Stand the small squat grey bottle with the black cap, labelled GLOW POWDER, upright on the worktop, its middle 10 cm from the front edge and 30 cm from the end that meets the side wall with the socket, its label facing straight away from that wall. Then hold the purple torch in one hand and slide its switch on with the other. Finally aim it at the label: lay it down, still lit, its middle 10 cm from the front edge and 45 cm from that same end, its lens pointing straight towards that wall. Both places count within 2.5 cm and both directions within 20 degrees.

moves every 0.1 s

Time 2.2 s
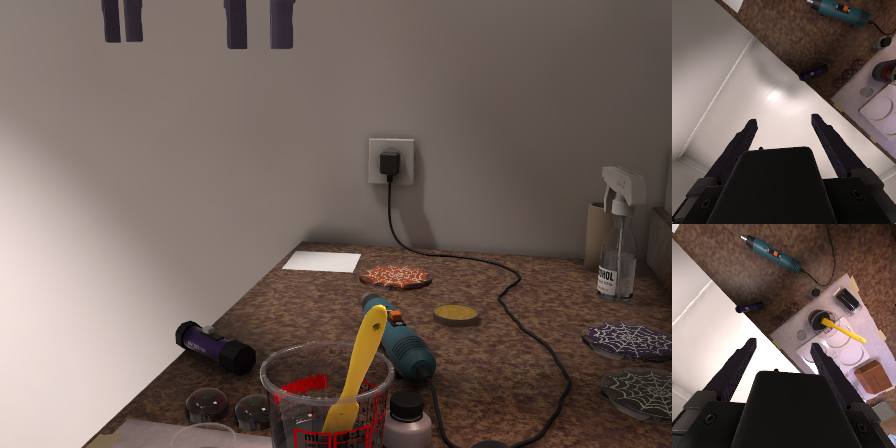C514 R483501414500600500553500415080e457447365 L437499466500600500552500415080e408444513

hold
R500501500 L500501500
R500504500e500504500 L500504500e500504500
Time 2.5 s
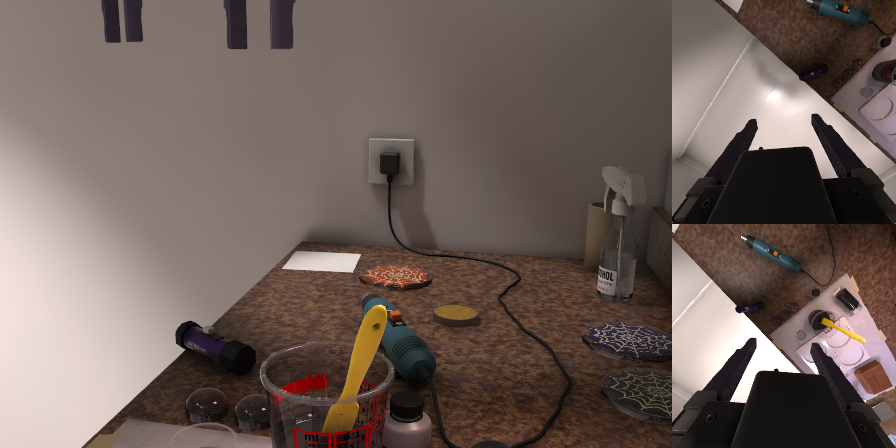C514 R483501414500600500553500415080e457447365 L437499466500600500552500415080e408444513

R500509500e500510500 L500509500e500510500
R500515500e500515500 L500515500e500515500
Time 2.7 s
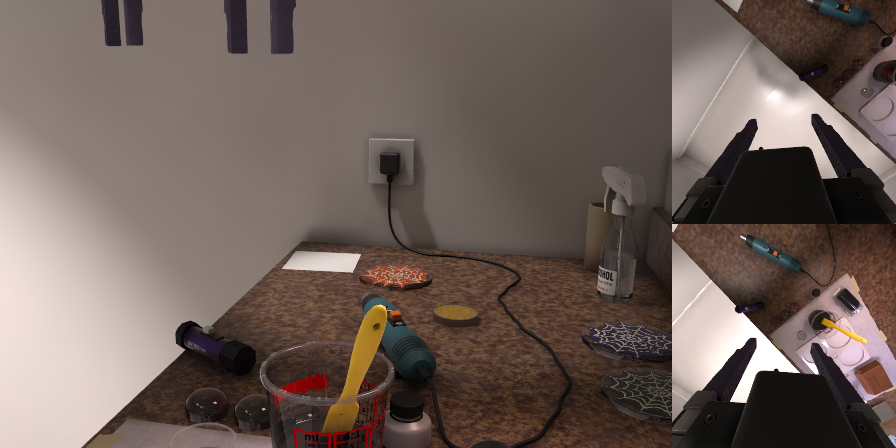C514 R483502414500600500553500415080e457449365 L437500466500600500553500415080e408446513

R500519500e500519500 L500519500e500519500
R500523500e500522500 L500524500e500522500
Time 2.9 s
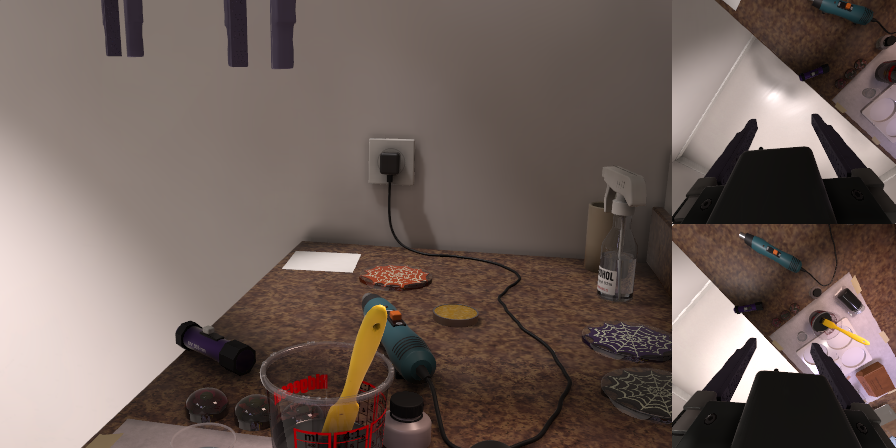C514 R483506414500600500553500415080e457452365 L437504466500600500553500415080e408449513

R500527500e499525500 L500527500e499525500
R500529500e499525500 L500528500e499526500
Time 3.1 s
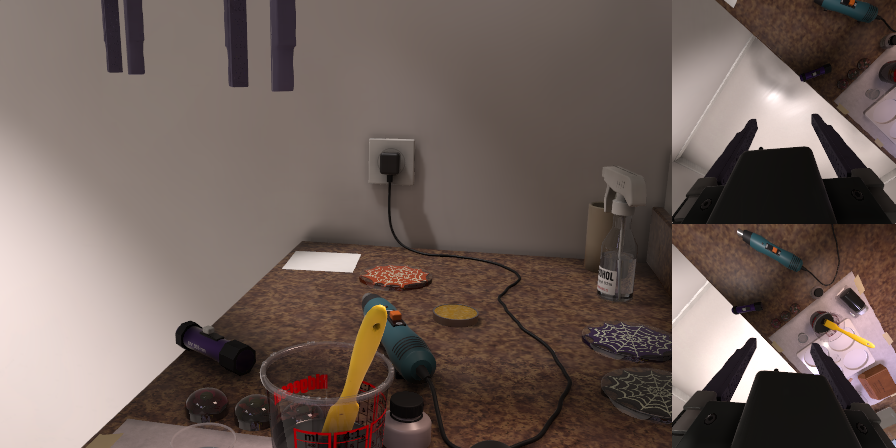C514 R483511414500600500553500415080e457457365 L437509466500600500552500415080e408454513

R500526500e499524500 L500525500e499525500
R500523500e500523500 L500524500e500523500
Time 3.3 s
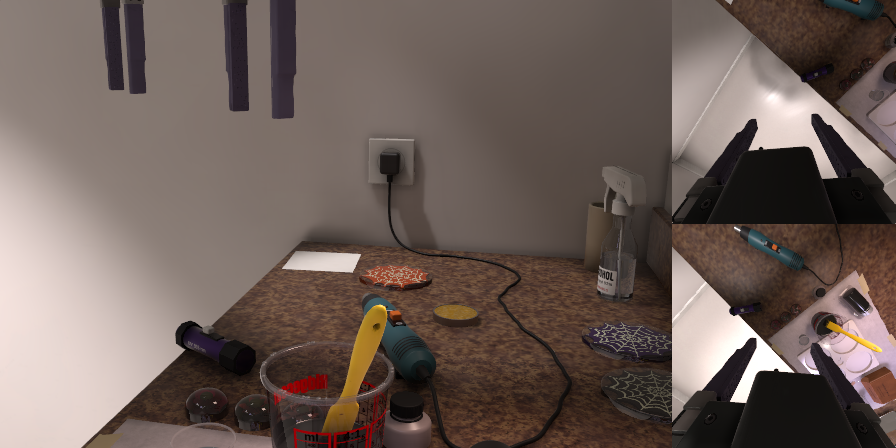C514 R482516414500600500553500415080e456462365 L437514466500600500552500415080e408459513

R500522500e500523500 L500523500e500522500
R500523500e500523500 L500523500e500523500
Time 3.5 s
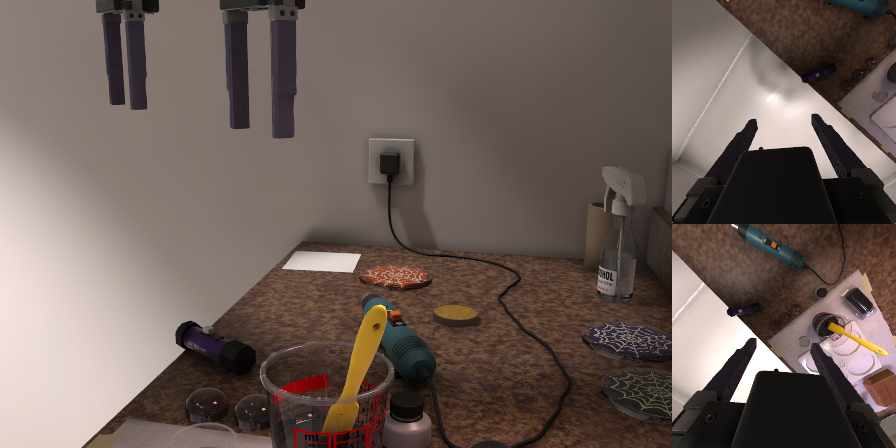C514 R483520414500600500553500415080e456466365 L437519466500600500552500415080e408463513

R500523500e500523500 L500522500e500523500
R500523500e500523500 L500523500e500523500
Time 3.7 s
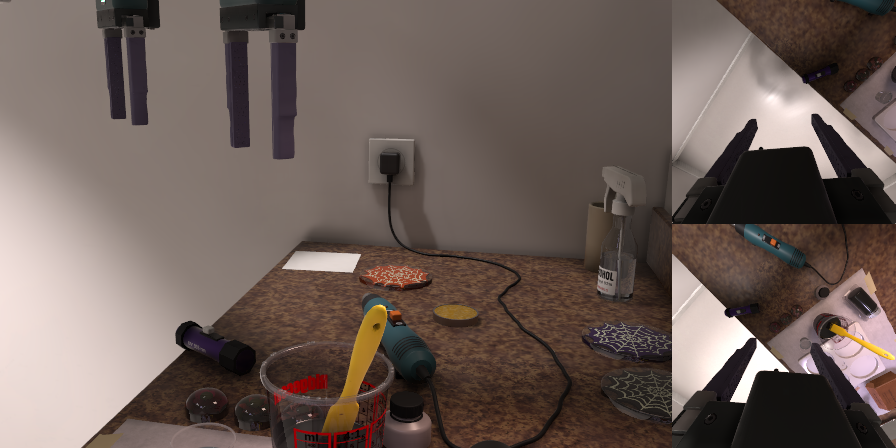C514 R482525414500600500553500415080e456471365 L437523466500600500553500415080e408468513

R500522500e500522500 L500522500e500523500
R500522500e500522500 L500522500e500523500
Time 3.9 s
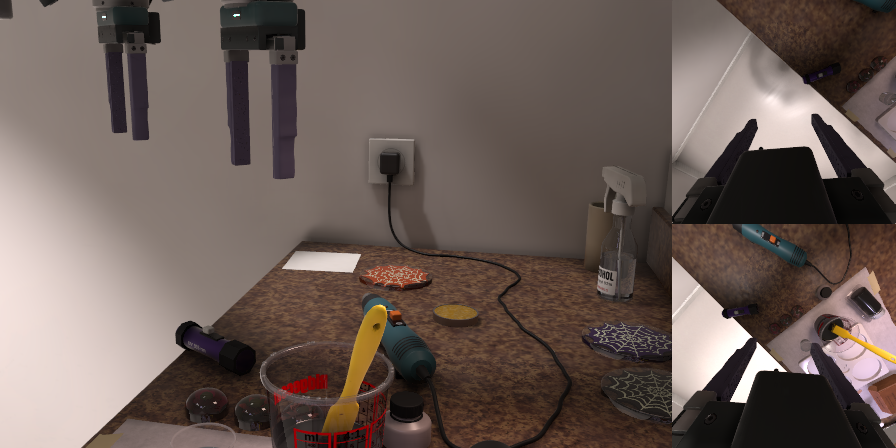C514 R482529414500600500553500415080e456475365 L437528466500600500552500415080e408472513

R500522500e500522500 L500521500e500522500
R500522500e500522500 L500522500e500521500
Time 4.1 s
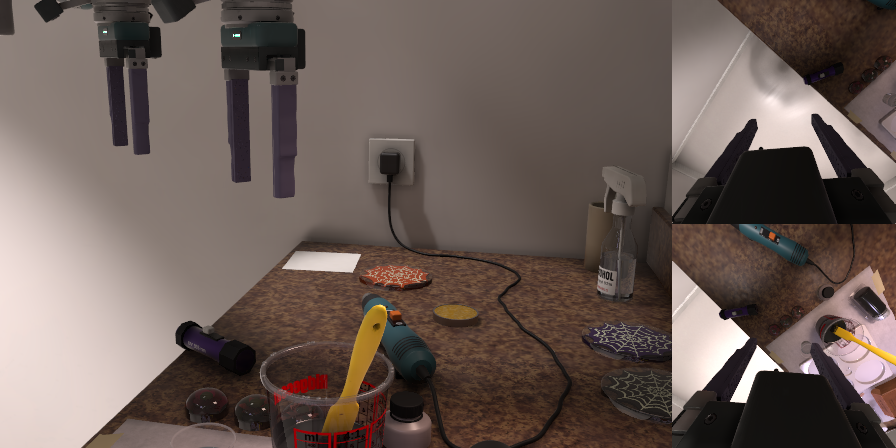C514 R482533414500600500553500415080e456479365 L437531466500600500553500415080e408476513

R500521500e500522500 L500522500e500521500
R500521500e500521500 L500522500e500522500
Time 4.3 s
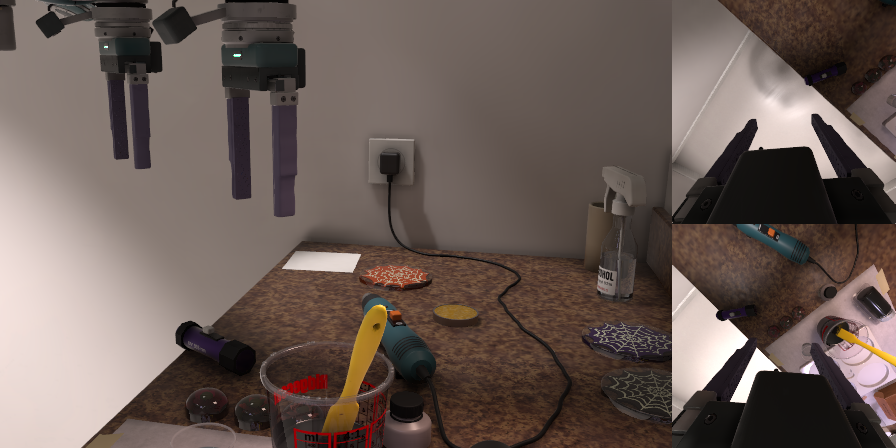C514 R482538414500600500553500415080e456483365 L437536466500600500552500415080e408480513

R500521500e500521500 L500521500e500521500
R500521500e500521500 L500521500e500521500
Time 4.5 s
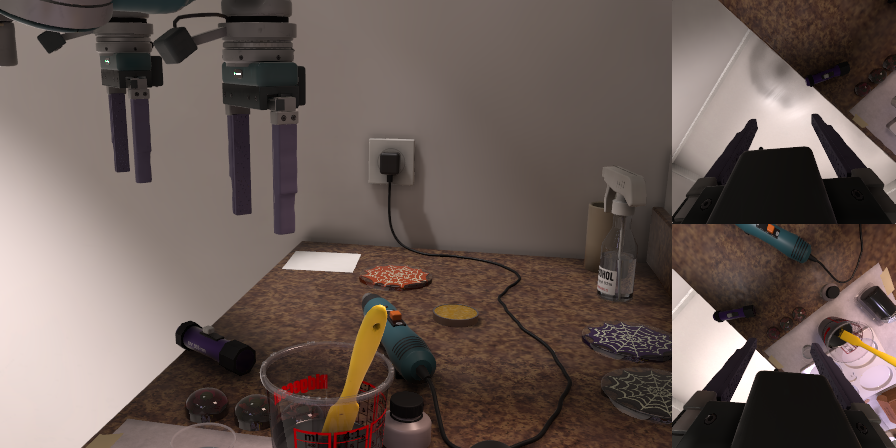C514 R482542414500600500553500415080e456487365 L437540466500600500553500415080e408484513

R500521500e500521500 L500520500e500521500
R500522500e500521500 L500521500e500522500
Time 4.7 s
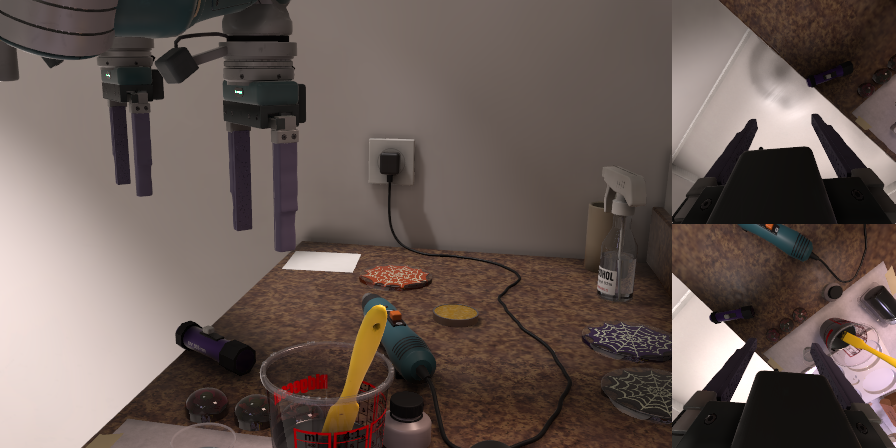C514 R483545414500600500553500415080e456491365 L437543466500600500552500415080e408488513

R500521500e500521500 L500521500e500521500
R500521500e500521500 L500521500e500521500
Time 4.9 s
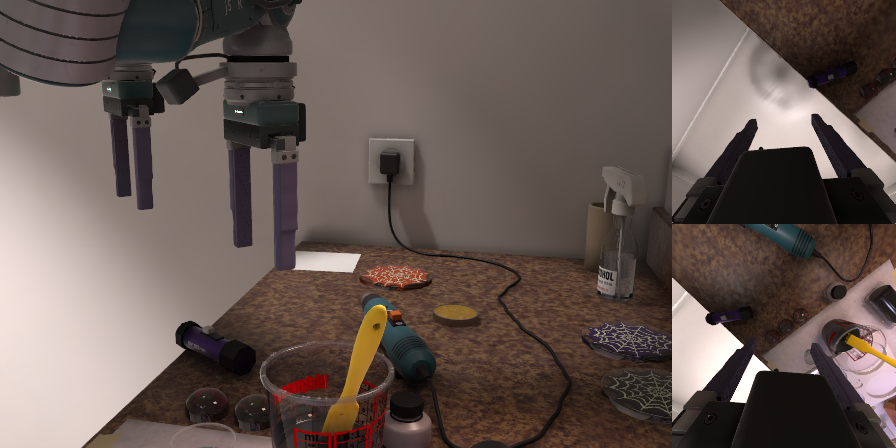C514 R482550414500600500553500415080e456495365 L437548466500600500552500415080e408493513

R500521500e500521500 L500521500e500521500
R500521500e500521500 L500521500e500521500
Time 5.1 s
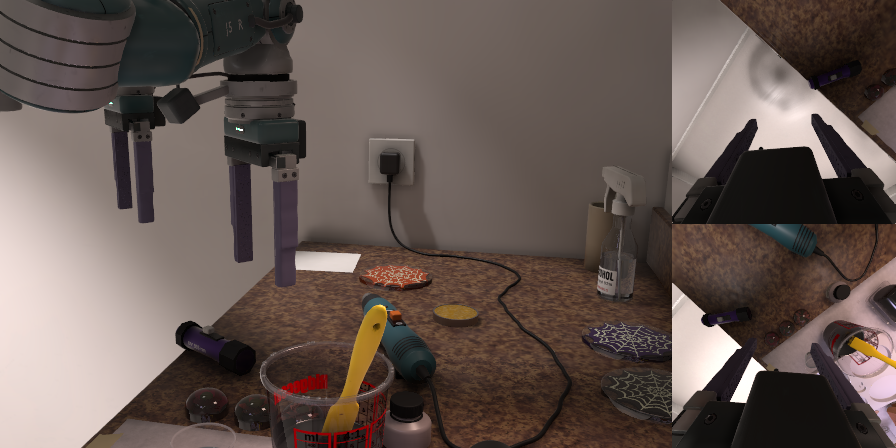C514 R482554414500600500553500415080e456500365 L437552466500600500553500415080e408497513

R500520500e500521500 L500521500e500521500
R500520500e500521500 L500521500e501521500
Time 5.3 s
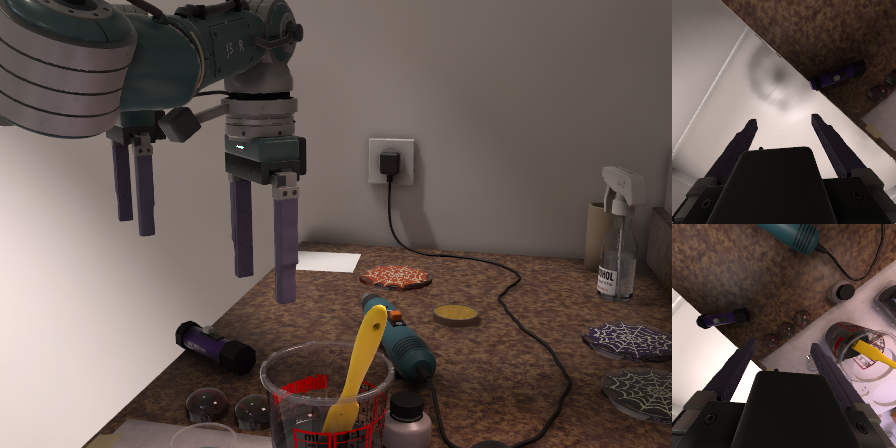C514 R483558414500600500553500415080e456504365 L437556466500600500553500415080e408501513

R500521500e500522500 L500521500e501521500
R500521500e500522500 L500521500e501521500
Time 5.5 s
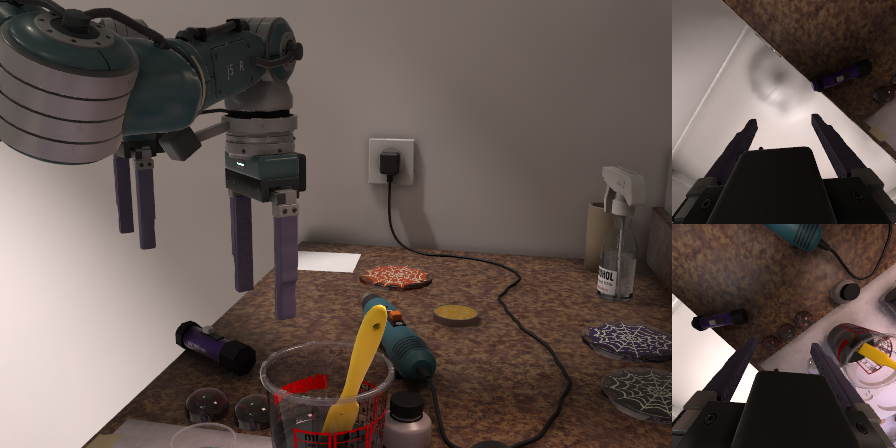C514 R482562414500600500553500415080e456508365 L437560466500600500553500415080e408505513

R500519500e501521500 L500519500e501521500
R500515500e501519500 L500515500e501519500
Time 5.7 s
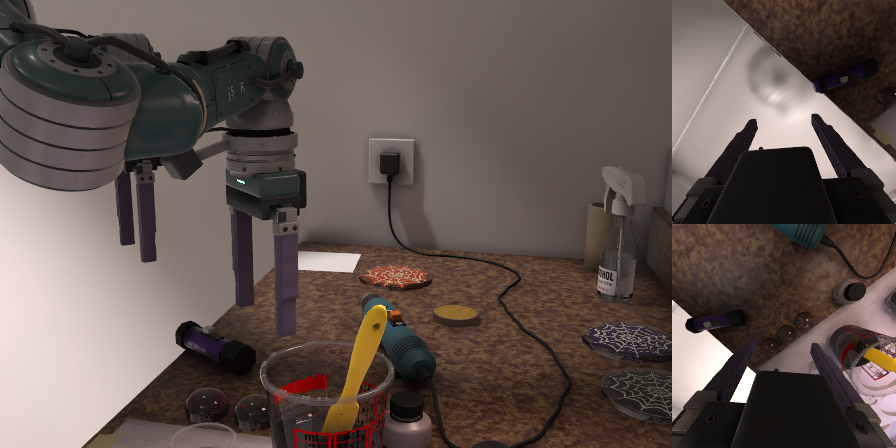C514 R482566414500600500553500415080e457512365 L437564466500600500553500415080e408509513

R500510500e501513500 L500509500e501513500
R500505500 L500505500
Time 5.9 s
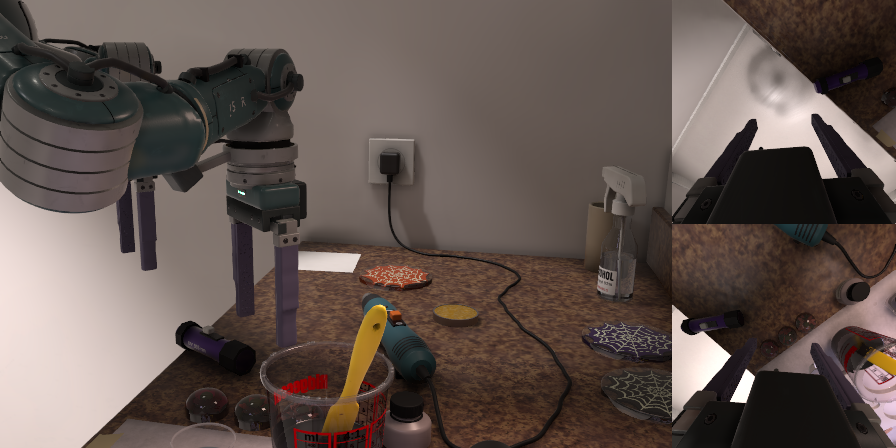C514 R482568414500600500553500415080e457515365 L437566466500600500553500415080e408512513

hold
hold
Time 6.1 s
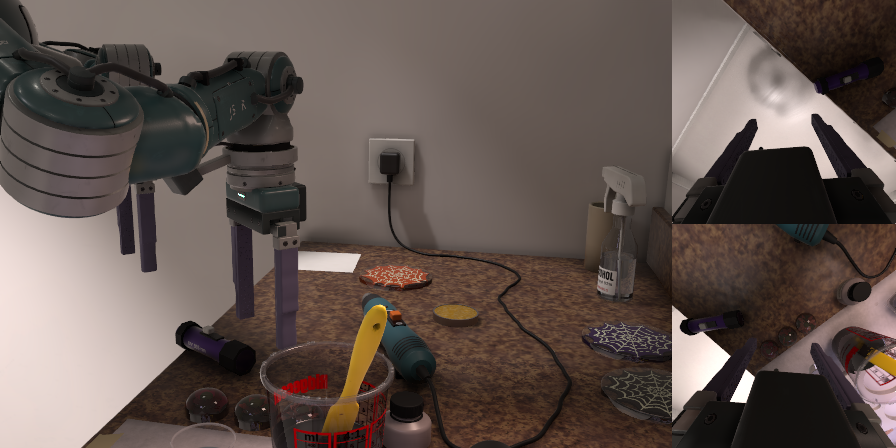C514 R482568414500600500553500415080e457515365 L437567466500600500552500415080e408512513

hold
R502501500500503499488
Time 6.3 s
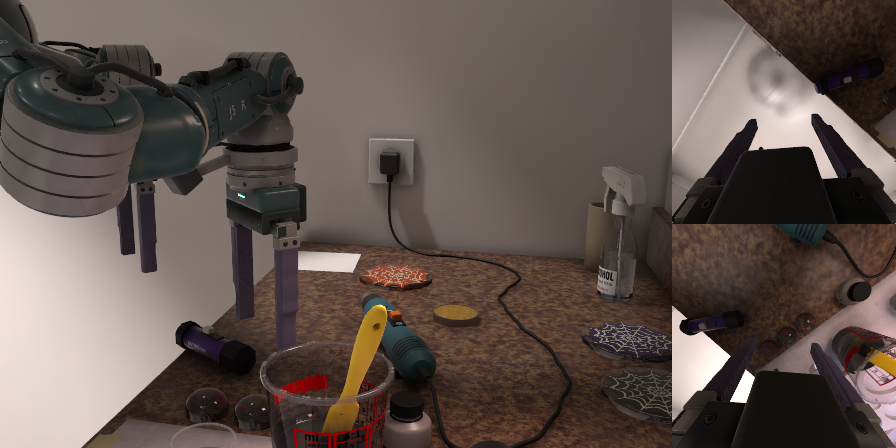C514 R482569414500600500553500415080e457515365 L437567466500600500552500415080e408512513

R505501499501508498500
R510501498501515496500
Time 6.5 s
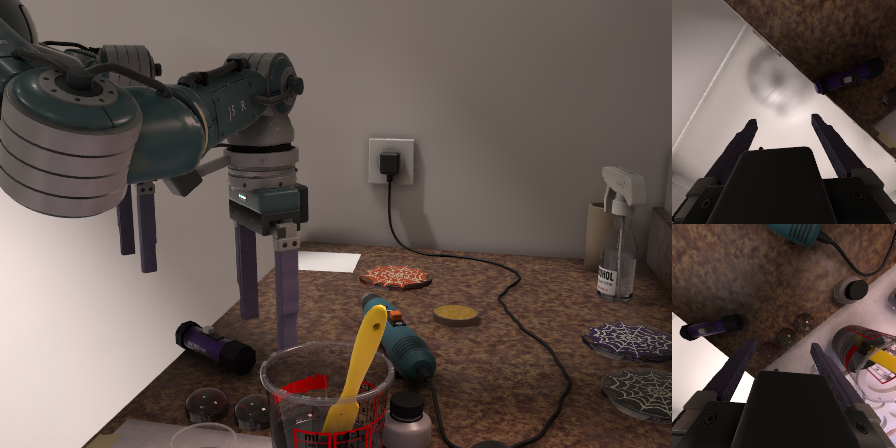C514 R484569413502600501547500412080e457515365 L437567466500600500552500415080e408512513

R515502497502522495500
R519503497502530493500
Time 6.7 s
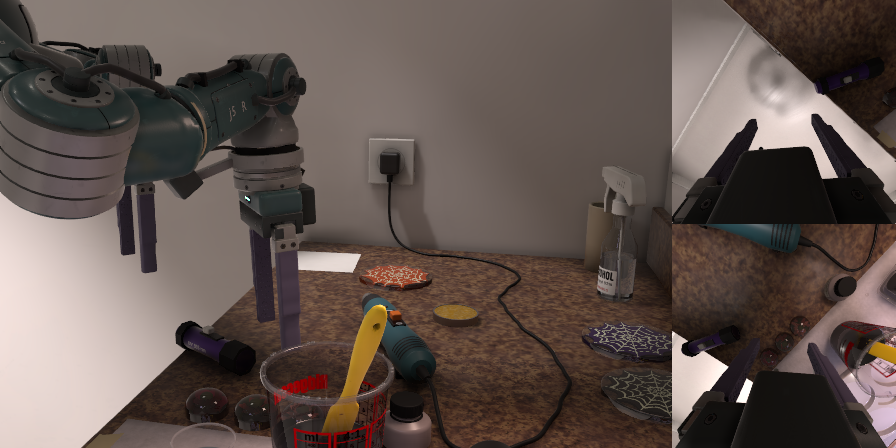C514 R487569413505600501532499405068e456515364 L437567466500600500552500415080e408512513

R522503496502535491500
R523502495501537490500 L500500500
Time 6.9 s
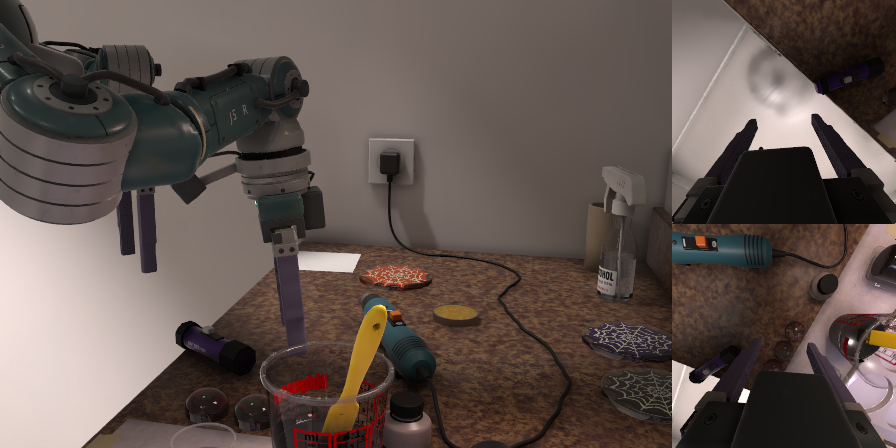C514 R491570412512599500509499400068e456516364 L437567466500600500553500415080e408512513

R524502494500538489500
R524503493498538490500
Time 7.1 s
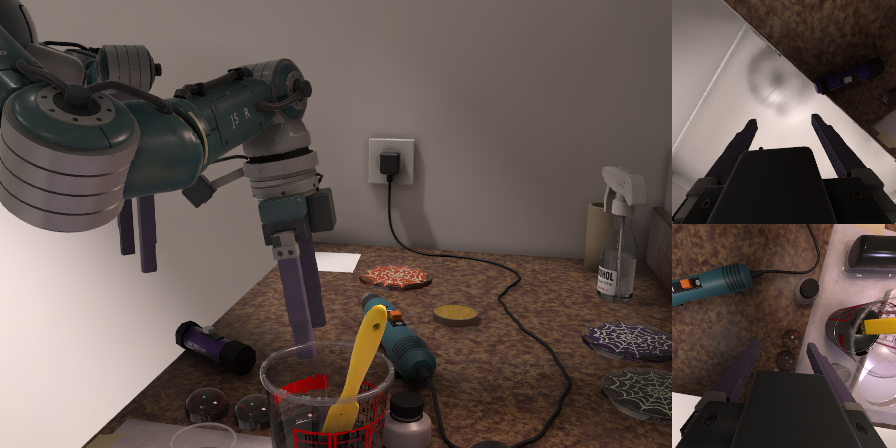C514 R496570411518598496484499401068e456518366 L437567466500600500553500415080e408512513

R523503493497538490500
R523502492496538490500
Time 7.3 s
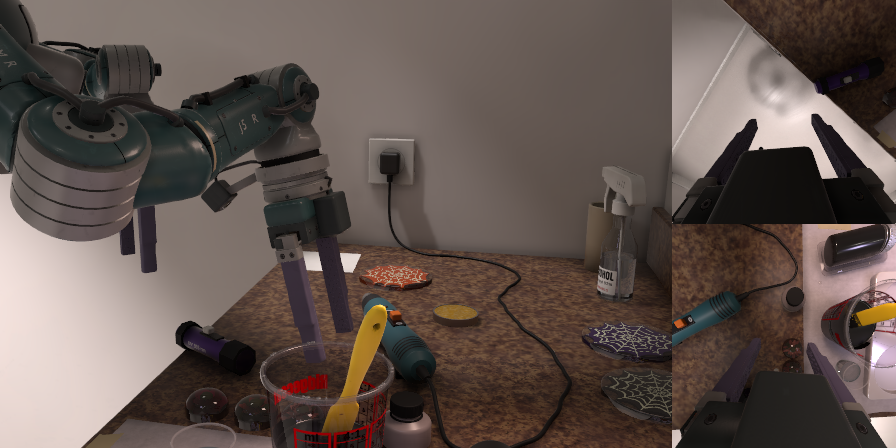C514 R499570410521597491465499406068e456520369 L437567466500600500553500415080e408512513

R522502492495538491500
R522502492494538492500
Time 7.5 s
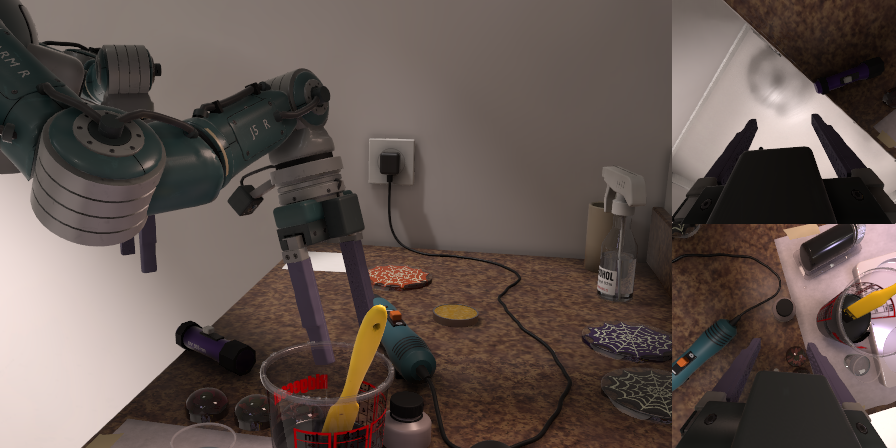C514 R504571408523595480437499422068e458522374 L437567466500600500553500415080e408512513

R521502492493537492500
R520502491492537493500
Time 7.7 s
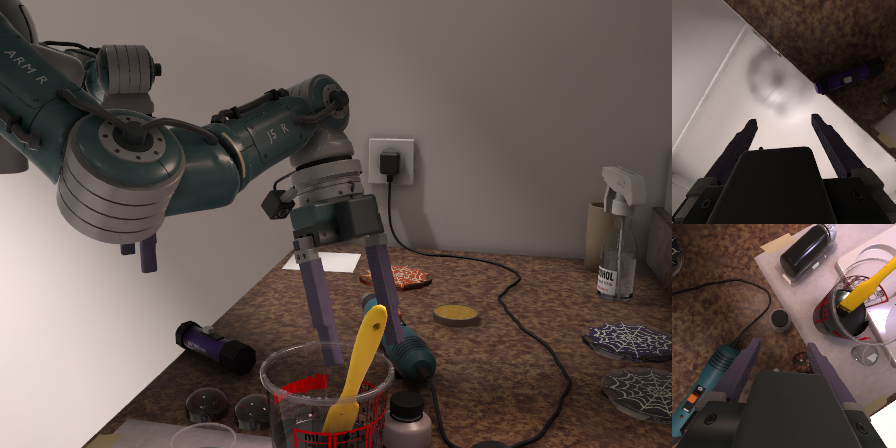C514 R507571406522594472424499435068e460524380 L437567466500600500553500415080e408512513

R519502491491537494500
R517501493491534496500
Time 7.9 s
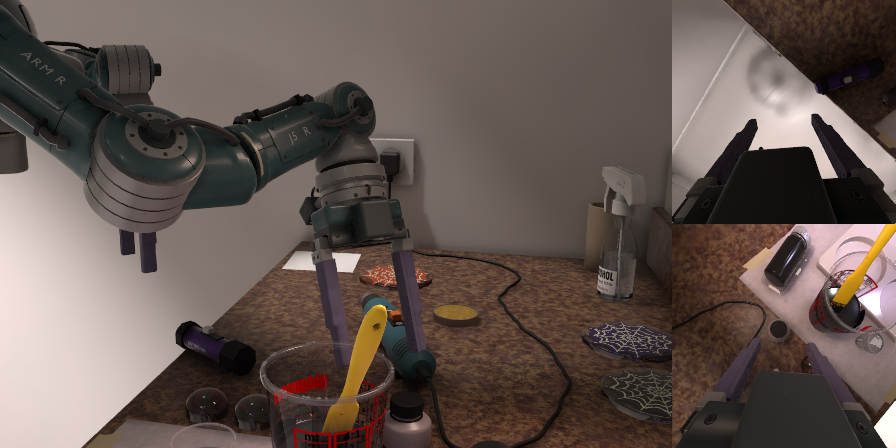C514 R512572404515590460408499462068e462524388 L437567466500600500553500415080e408512513

R514501494492530496500
R510500496495521497500
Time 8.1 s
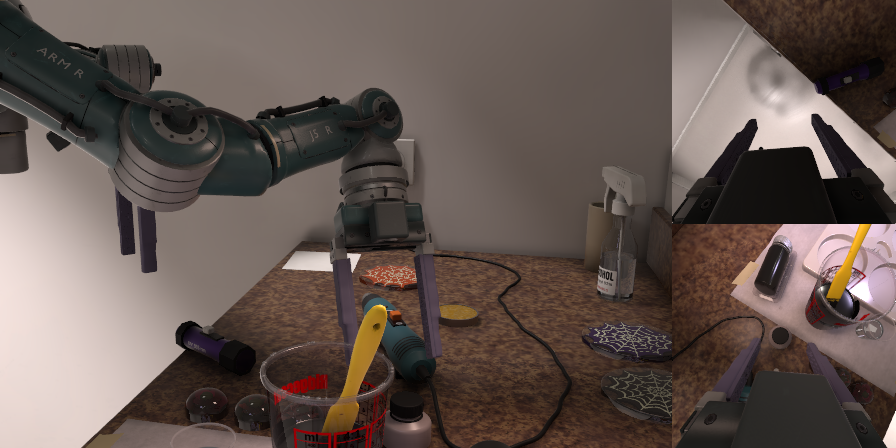C514 R514572403509588453402499480068e465521396 L437567466500600500552500415080e408512513

R506500497497514498500
R503500499498506499500
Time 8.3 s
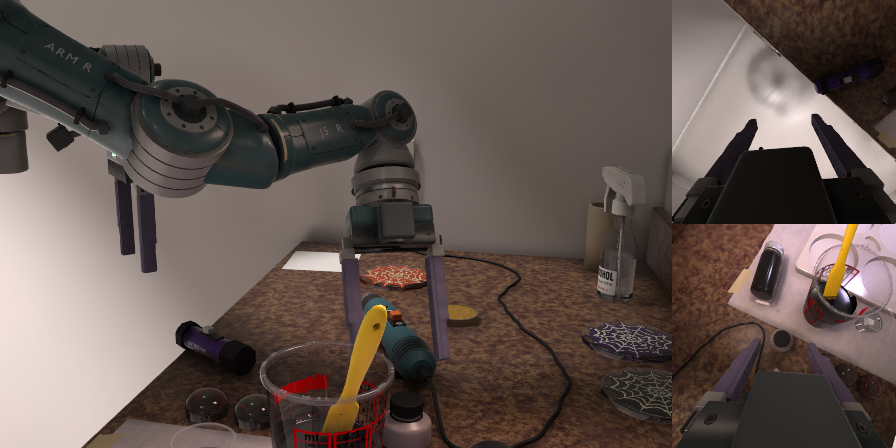C514 R515572403505587451401499488068e466519400 L437567466500600500552500415080e408512513

hold
hold
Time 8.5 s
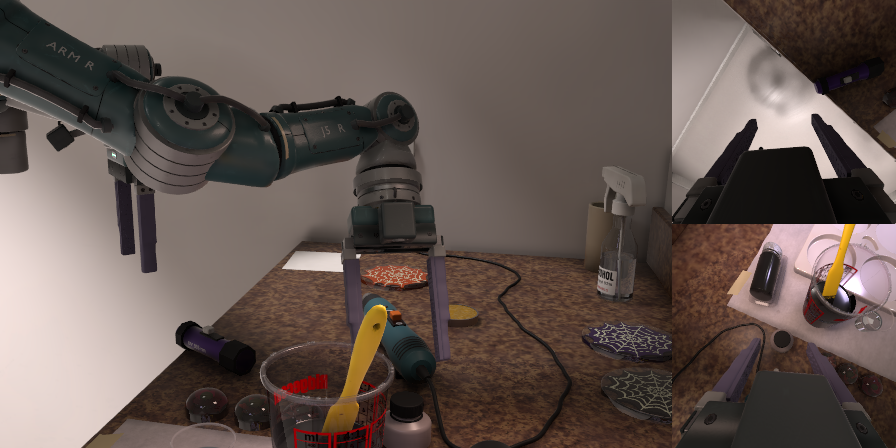C514 R515572403505586450401500489068e466519401 L437567466500600500552500415080e408512513

hold
R501505498
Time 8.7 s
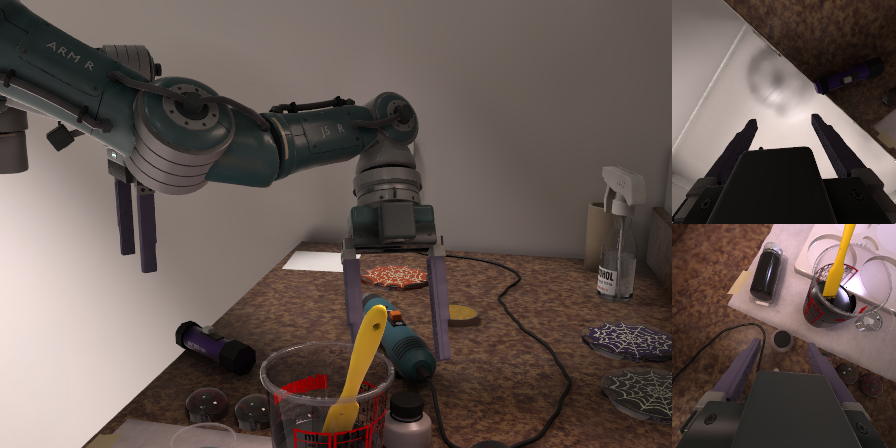C514 R515572403506586450401500488068e466519401 L437567466500600500553500415080e408512513

R501512497
R502522494
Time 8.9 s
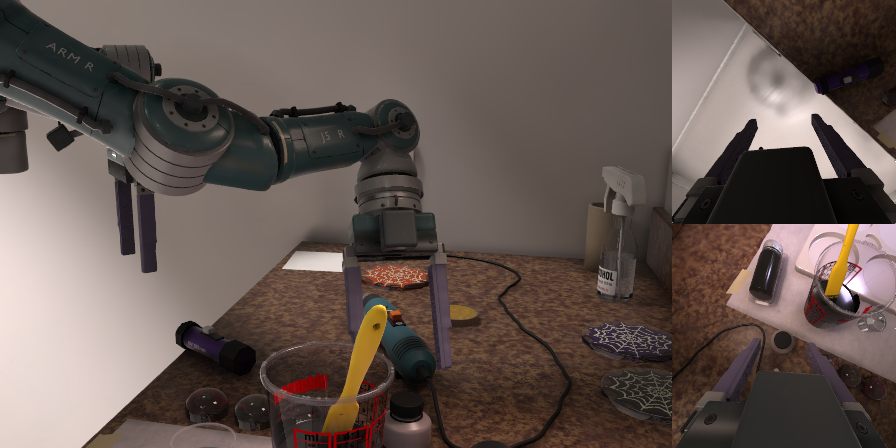C514 R516575402506586450401500488068e466519402 L437567466500600500553500415080e408512513

R502528493
R502529493
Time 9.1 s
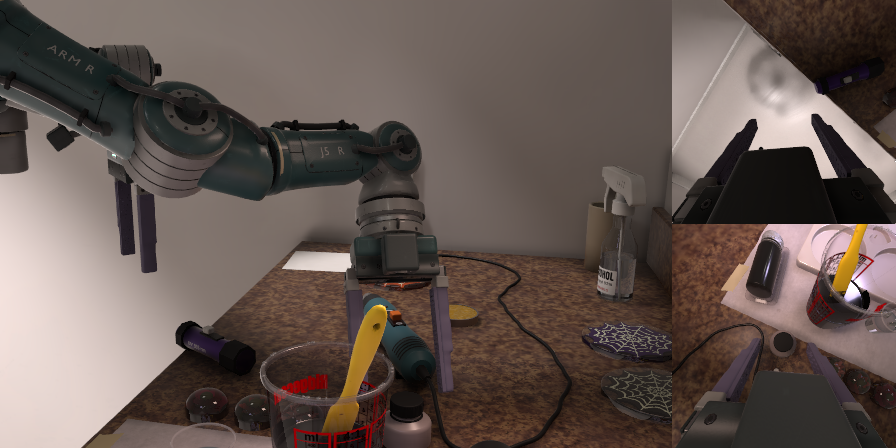C514 R516580400505586450401499488068e465520403 L437567466500600500553500415080e408512513

R501526494
R501518496
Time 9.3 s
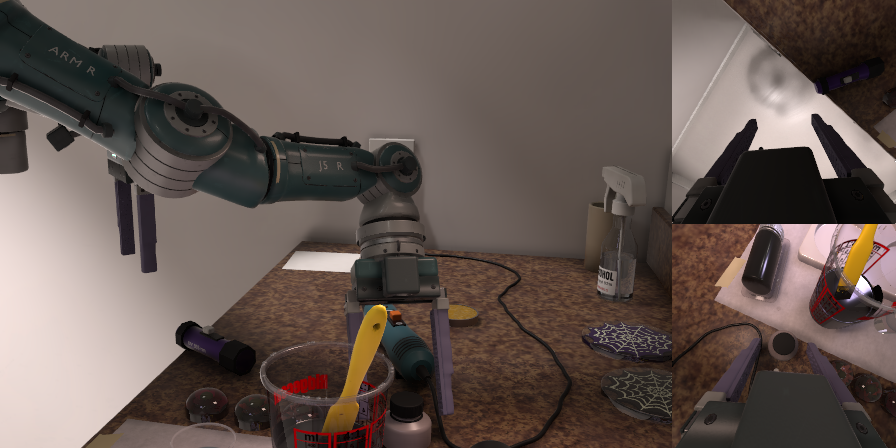C514 R516585399505586450401499488068e465520404 L437567466500600500553500415080e408512513

R501511496
R502505498
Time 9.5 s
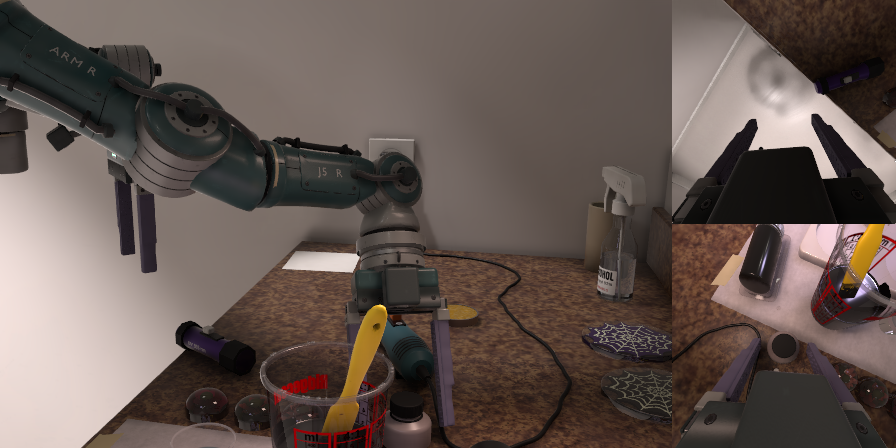C514 R516587399505586450401500488068e465520405 L437567466500600500553500415080e408512513

hold
hold
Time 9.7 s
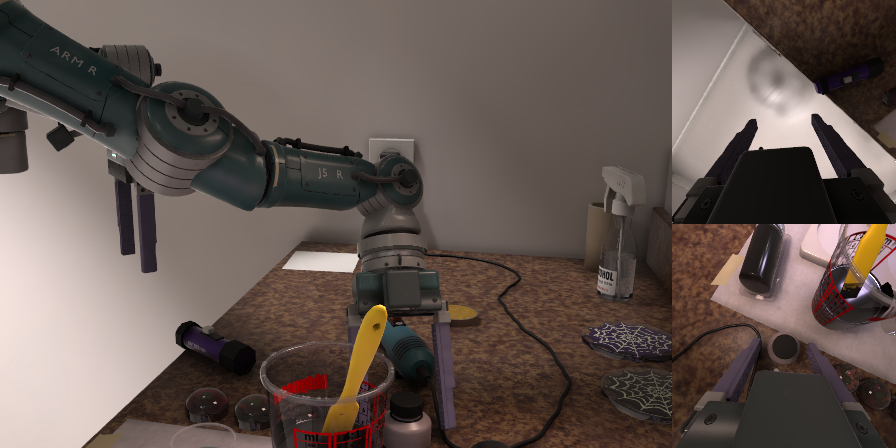C514 R517587399506586450401500488068e465520405 L437567466500600500552500415080e408512513

R500500501500500500460
R499500500500500500460
R500500500500500500460
